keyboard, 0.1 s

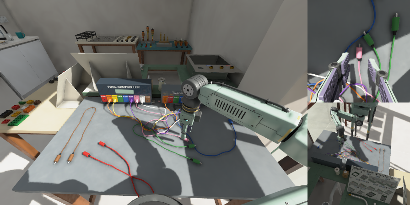R 148 458 342, 3 100 -2, -47 0 -89, 39. Base. Camera 517, 0 63 78, 100 0 0

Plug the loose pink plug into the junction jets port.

> f9 e1 x13
